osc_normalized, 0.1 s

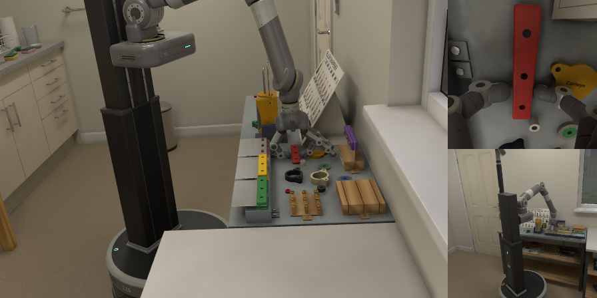R 622 54 774, 5 3 -100, 87 49 6, 29, tips 0 -27 157, 30 124 157, 0 25 160, -30 124 157. Base. Camera 1304 -1264 1457, -55 74 -39, 82 56 -10

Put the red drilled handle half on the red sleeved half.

[0.000, 0.000, 0.000, 0.000, 0.000, 0.000, 0.60, 0.000, 0.000, 0.000, 0.000, 0.000, 0.000, 0.000, 0.000, 0.000, 0.000, 0.000, 0.000, 0.000, 0.000, 0.000]
